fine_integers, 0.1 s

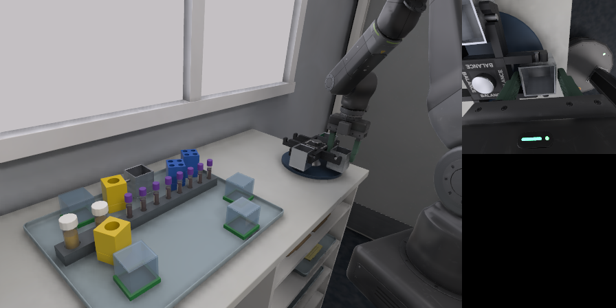R 493 -143 897, 0 0 -100, -91 -42 0, 65. Base. Camera -130 561 1264, 81 -41 -42, -41 -91 8
49307,-14267,89654,-26478,16870,87,6457,0,0,0

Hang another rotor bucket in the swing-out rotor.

49324,-14267,89678,-26555,16756,106,6457,3,-12,0
